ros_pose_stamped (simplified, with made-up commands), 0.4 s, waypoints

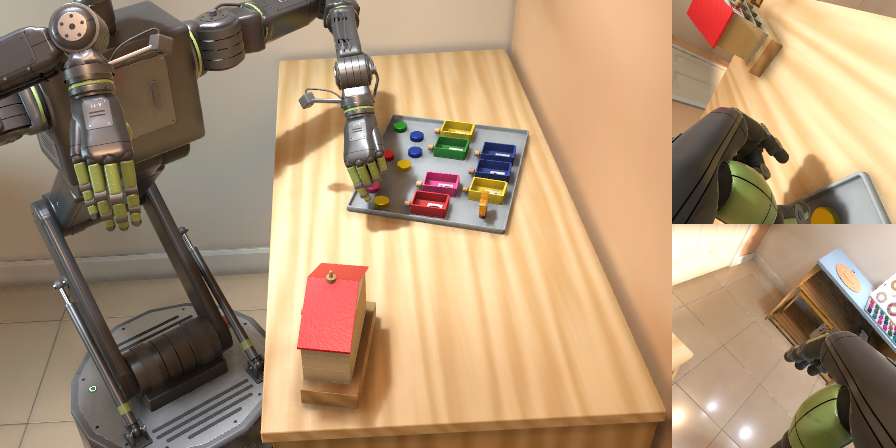R 472 -160 361, 0 0 -100, 94 -34 0, 96, tips 15 -12 123, 21 106 124, 4 106 125, -13 107 122, -28 104 102. L 338 353 72, 18 19 -97, -72 70 0, 26, tips 15 -19 125, 15 -75 126, 6 -44 74, -10 -40 66, -21 -39 60. Base. Camera 1395 -447 1000, -66 45 -61, 59 81 -4
right_pose: {position: {x: 0.4715, y: -0.1597, z: 0.3613}, orientation: {x: -0.818, y: -0.575, z: 0.002, w: 0.001}}
right_gripper: {position: 0.0960}
right_thumb: {thumb_x: 0.0150, thumb_y: -0.0120, thumb_z: 0.1231}
right_index: {index_x: 0.0211, index_y: 0.1056, index_z: 0.1242}
right_middle: {middle_x: 0.0040, middle_y: 0.1063, middle_z: 0.1253}
right_ring: {ring_x: -0.0125, ring_y: 0.1067, ring_z: 0.1216}
right_little: {little_x: -0.0281, little_y: 0.1044, little_z: 0.1022}
left_pose: {position: {x: 0.3378, y: 0.3535, z: 0.0719}, orientation: {x: -0.386, y: 0.913, z: 0.050, w: 0.122}}
left_gripper: {position: 0.0257}
left_thumb: {thumb_x: 0.0150, thumb_y: -0.0187, thumb_z: 0.1247}
left_index: {index_x: 0.0153, index_y: -0.0752, index_z: 0.1258}
left_middle: {middle_x: 0.0064, middle_y: -0.0437, middle_z: 0.0743}
left_ring: {ring_x: -0.0101, ring_y: -0.0402, ring_z: 0.0660}
left_little: {little_x: -0.0215, little_y: -0.0390, little_z: 0.0599}
base: {forward: 0.0000, left: 0.0000, turn_left: 0.000}

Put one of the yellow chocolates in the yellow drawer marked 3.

right_pose: {position: {x: 0.4714, y: -0.1600, z: 0.3606}, orientation: {x: -0.818, y: -0.575, z: 0.002, w: 0.002}}
left_pose: {position: {x: 0.2616, y: 0.4990, z: 0.0533}, orientation: {x: -0.396, y: 0.918, z: 0.006, w: 0.013}}
left_gripper: {position: 0.0261}
left_thumb: {thumb_x: 0.0151, thumb_y: -0.0184, thumb_z: 0.1247}
left_index: {index_x: 0.0153, index_y: -0.0754, index_z: 0.1258}
left_middle: {middle_x: 0.0064, middle_y: -0.0437, middle_z: 0.0745}
left_ring: {ring_x: -0.0103, ring_y: -0.0407, ring_z: 0.0653}
left_little: {little_x: -0.0212, little_y: -0.0390, little_z: 0.0600}
